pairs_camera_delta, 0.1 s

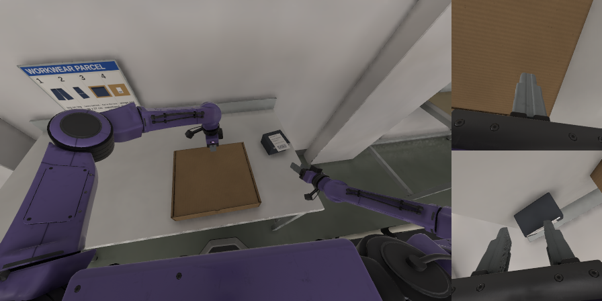R 360 80 751, -25 -35 90, -94 -14 -32, 49. L -59 -9 703, 0 58 81, -15 -81 57, 0. Base. Head -6 54. Camera 742, 0 -58 -81

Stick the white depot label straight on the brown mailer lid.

R: position x=+7 y=-20 z=+7 rotation rx=+1.5 ry=-8.0 rz=+20.5 | L: position x=+0 y=+0 z=+0 grip=+1 | base forward=+0 left=+0 turn_left=+0.0 | head pan=-0.1 tilt=+0.0
